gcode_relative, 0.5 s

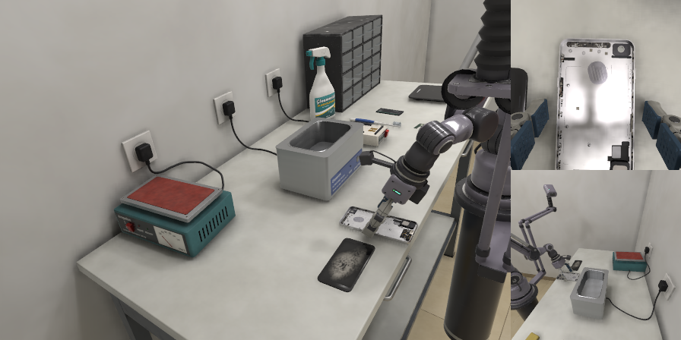R 201 208 16, 42 2 -91, 5 -100 0, 91. Camera -37 858 536, 58 -66 -48, -79 -60 -13

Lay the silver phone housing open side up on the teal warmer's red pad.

G91 G1 X0.5 Y0.0 Z9.6 A0.0 B0.0 C0.0 S67.3
